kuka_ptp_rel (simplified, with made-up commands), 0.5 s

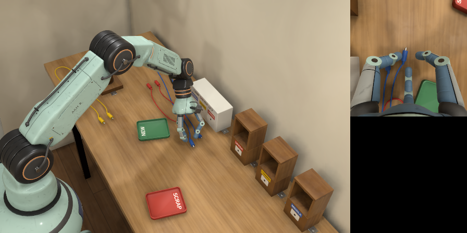R joints -14 48 79 149 -67 59, 526 24 36, -14 -49 -86, -90 43 -10, 36, tips 0 -25 146, 23 13 147, -24 14 146. Torso joints 290. Base. Camera -18 -844 1155, 35 62 -71, 87 -49 -1

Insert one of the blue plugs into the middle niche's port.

PTP_REL {A1 0.03, A2 1.96, A3 -0.26, A4 -0.59, A5 1.33, A6 0.81}
GRIP(21.6)
SET_thumb({thumb_x 0.0, thumb_y 6.2, thumb_z 0.0})
SET_index({index_x -6.5, index_y -3.5, index_z 0.1})
SET_middle({middle_x 5.6, middle_y -2.5, middle_z 0.3})
